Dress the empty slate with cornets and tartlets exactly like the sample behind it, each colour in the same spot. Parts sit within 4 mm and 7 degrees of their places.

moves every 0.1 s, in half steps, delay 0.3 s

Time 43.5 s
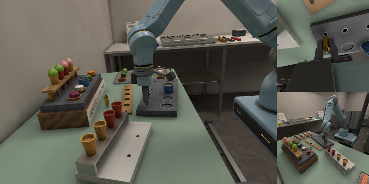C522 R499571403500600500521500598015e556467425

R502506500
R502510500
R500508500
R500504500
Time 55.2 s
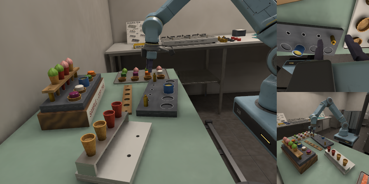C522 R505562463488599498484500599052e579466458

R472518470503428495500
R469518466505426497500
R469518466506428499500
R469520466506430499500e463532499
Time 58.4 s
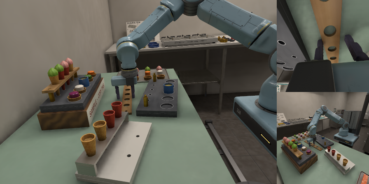C522 R485582439500600500400500498052e552489458

hold
hold
R500500500500500500493
hold
hold
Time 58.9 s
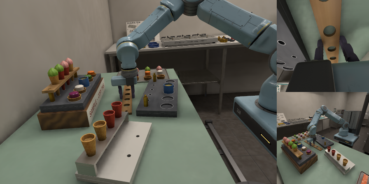C522 R485582439500600500400500498039e552489458

R500500500500500500504
hold
hold
R502488500
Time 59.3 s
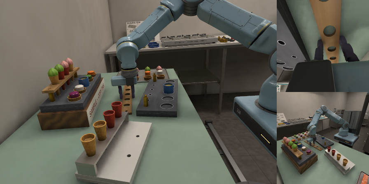C522 R485582439500600500400500498039e552489458

R504474499500502500500
R514452499500506500500e525470500
R529434499500510500500e539454501
R545426497500516500500e552440496
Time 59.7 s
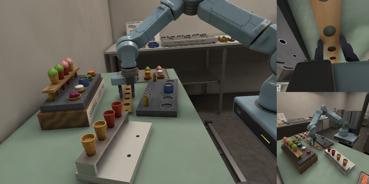C522 R485580439500600500400500498039e552489458

R557428497500518500500e562434491
R567442496500518500500e566438490
R571460497500518498500e564446491
R563488497500514498500e548464495
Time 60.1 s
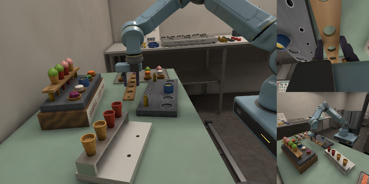C522 R494564439500600500400500509039e564476457

R549508497500510500500e531480501
R533516498e515492503
R518516500
R506510499
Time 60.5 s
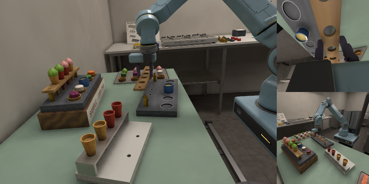C522 R506560438500600500402500519039e573468456

hold
hold
hold
hold
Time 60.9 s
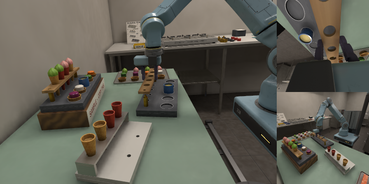C522 R510562438500600500402500521039e575467456

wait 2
R502502500502500500500
R502502500506500499500
R502502500
R500504500
R500508500
R500510500
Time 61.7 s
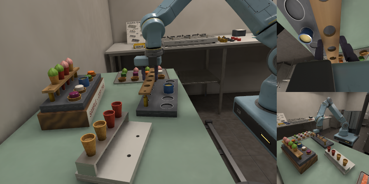C522 R510563437501600503402500521039e575466455

R502510500
R502508500
R500508500
R500506500498500499500
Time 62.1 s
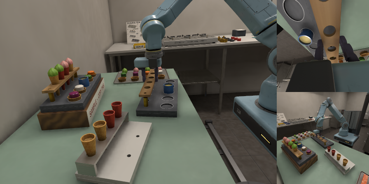C522 R510565438501600503402500521039e574467455

R500506500496500501500
R498506500497502503500
hold
hold
